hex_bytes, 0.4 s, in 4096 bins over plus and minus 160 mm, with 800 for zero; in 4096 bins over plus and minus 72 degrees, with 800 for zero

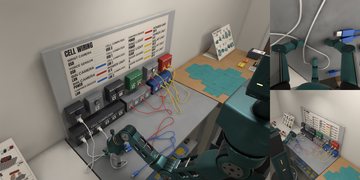R -95 961 623, -1 100 1, 98 1 -21, 74, tips 0 -45 150, 39 23 152, -39 23 152. Base. Camera 976, 1 61 79, 100 -1 0

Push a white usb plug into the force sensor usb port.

8008008008008008008AC80083E80A6FE76C7A090C7637B9800800800
